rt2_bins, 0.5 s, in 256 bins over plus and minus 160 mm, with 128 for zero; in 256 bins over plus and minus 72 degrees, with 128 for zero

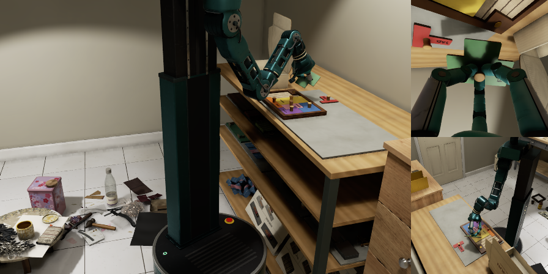R 36 541 127, -33 68 -66, -82 14 55, 8, tips 0 -12 152, 11 6 152, -11 6 152. Base. Camera 1185 -946 675, -71 56 -42, 62 79 -1

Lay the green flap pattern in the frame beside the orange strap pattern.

0 63 89 109 89 90 204 255 128 128 128 128 128 128 128 128 128 128 128 128
